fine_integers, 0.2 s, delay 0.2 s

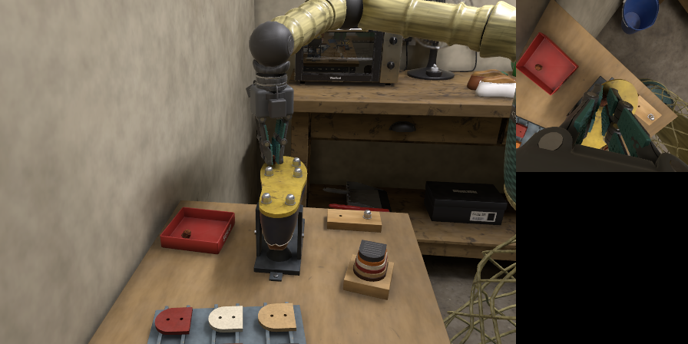R 688 49 175, 0 0 -100, -90 -44 0, 11. Camera 547 927 535, 18 -89 -41, -98 -19 -2
68832,4926,17488,-26674,16588,57,1084

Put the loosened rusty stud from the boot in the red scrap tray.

68851,4906,17768,-31065,4852,32,0
